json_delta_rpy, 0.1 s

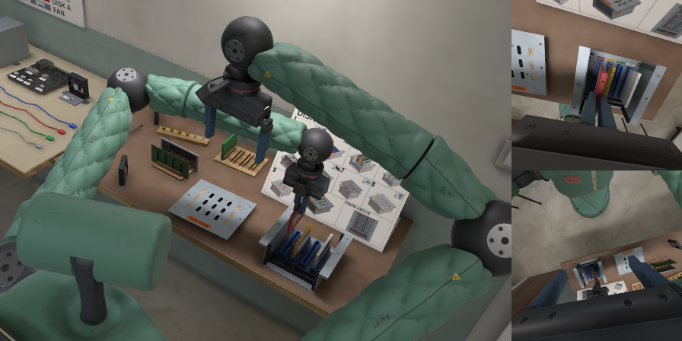R 425 0 484, 0 0 -100, 0 100 0, 110. L 703 -60 156, 0 0 -100, 5 -100 0, 6. Base. Camera -243 -410 1034, 70 37 -61, 55 -82 13

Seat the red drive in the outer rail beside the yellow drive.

{"left": {"position": {"x": -0.1, "y": 0.2, "z": -2.8}, "grip": 0.00}}
